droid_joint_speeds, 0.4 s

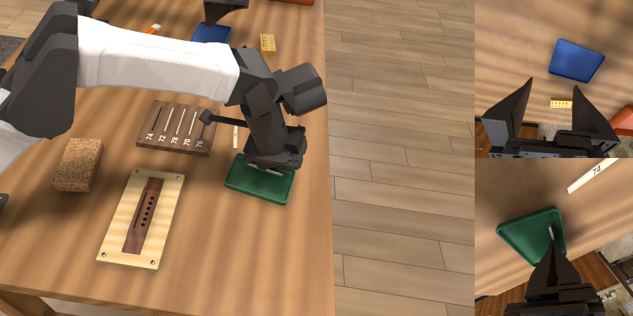R joints 20 48 60 51 91 38, 544 -96 23, 35 12 -93, 27 94 22, 2. L joints 2 24 78 77 91 -1, 400 293 111, 2 2 -100, 4 100 2, 75. Camera 488 -528 563, 1 64 -77, 100 7 7

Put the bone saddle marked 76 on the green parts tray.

[0.00, 0.00, 0.00, 0.00, 0.00, 0.00, 0.81, 0.00, 0.00, 0.00, 0.00, 0.00, 0.00, 0.00]
